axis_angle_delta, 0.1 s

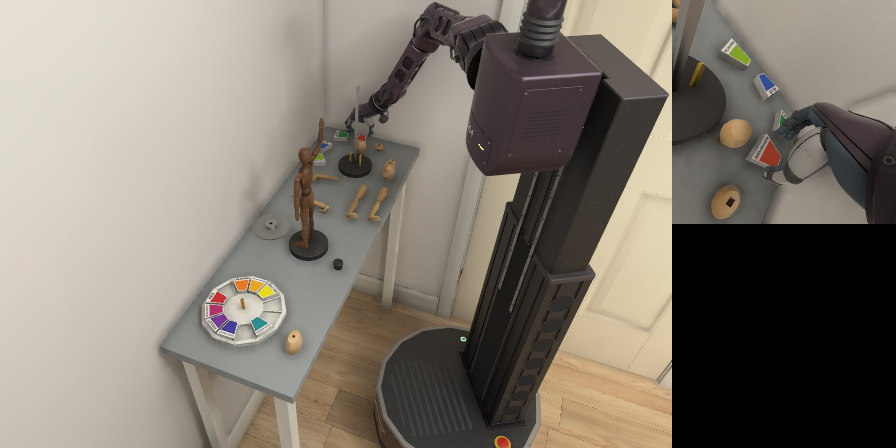R 226 -612 44, -7 -14 -99, 89 -45 0, 46, tips 13 10 105, 20 68 105, 5 69 105, -8 34 55, -18 33 50. Base. Camera 524 833 1042, -11 -72 -69, -99 15 0

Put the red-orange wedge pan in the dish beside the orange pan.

position: 0.0 -0.1 -1.8; gripper: 4.4; thumb: 0.0 0.3 0.0; index: 0.0 -0.3 0.0; middle: 0.0 -0.3 0.0; ring: 0.0 -0.1 0.0; little: 0.1 0.0 -0.1
base: 0.0 0.0 0.0
